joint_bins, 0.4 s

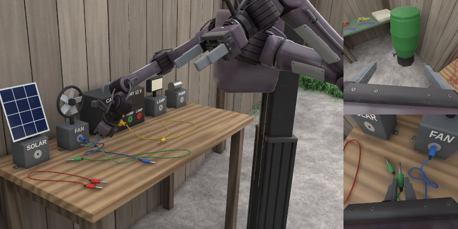R joints 57 22 -80 78 -50 -57 -48, 605 -78 65, 56 -13 -82, -23 -97 0, 15. L joints 107 140 -54 141 -73 7 -75, 309 508 496, 82 28 -50, 25 -96 -13, 110. Torso joints 781. Base. Camera 421 1296 635, -9 -95 -31, -100 9 2

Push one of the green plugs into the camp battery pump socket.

104 172 154 186 85 106 174 0 128 128 127 128 128 128 128 255 128 128 128 128
